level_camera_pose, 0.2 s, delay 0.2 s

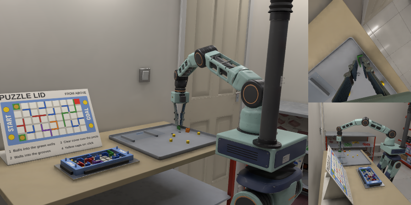R 163 410 1722, 1 100 0, 95 -1 32, 18. Base. Camera 459, 1 17 99, 100 -3 0
R541602681501600500595499532018 B500500500

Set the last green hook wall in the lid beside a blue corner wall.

R540606681
